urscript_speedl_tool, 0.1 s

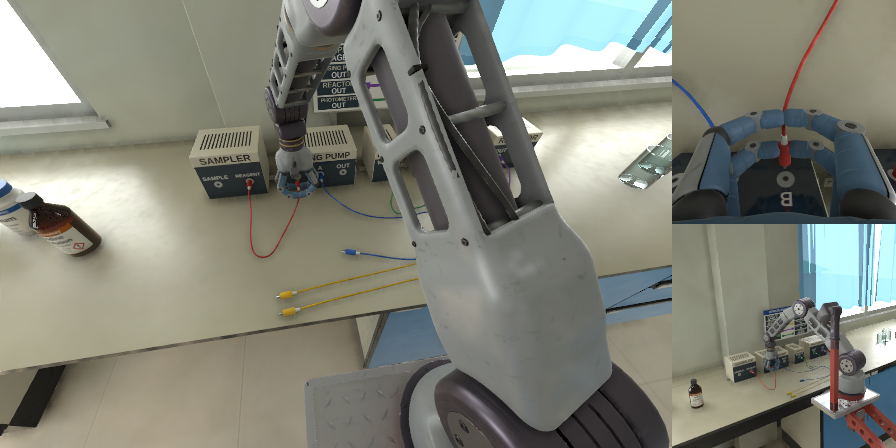R -106 494 551, 1 100 -6, -99 0 -16, 0, tips 18 -6 130, 18 6 131, -18 11 127, -18 -11 128. Base. Head -9 49. Camera 538, 0 75 66, 100 0 0

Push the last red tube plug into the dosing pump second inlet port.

speedl(in_tool([-0.040, 0.004, -0.003, 0.00, 0.00, 0.00]), a=5)
rq_move(255)
set_thumb([0.000, 0.000, 0.000])
set_index([0.000, 0.000, 0.000])
set_middle([0.000, 0.000, 0.000])
set_ring([0.000, 0.000, 0.000])
set_base([0.000, 0.000, 0.00])
set_head([0.00, 0.00])
